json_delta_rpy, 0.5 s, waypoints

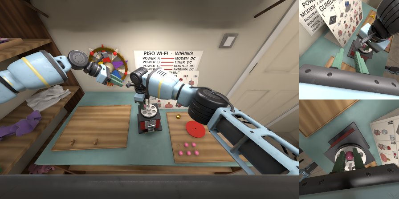R 540 40 166, -1 -4 -100, 97 -25 0, 23. L 589 165 305, 24 -67 -70, -94 -34 0, 30. Base. Head 0 44. Camera 121 0 627, 72 0 -70, 0 -100 0

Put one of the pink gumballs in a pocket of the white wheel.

{"right": {"position": {"x": -0.5, "y": -0.7, "z": -10.9}, "rotation": {"roll": 0.0, "pitch": 0.0, "yaw": 0.5}, "grip": 0.34}, "left": {"position": {"x": -0.1, "y": -0.1, "z": 0.0}}, "base": {"forward": -0.2, "left": 0.0, "turn_left": 0.0}}
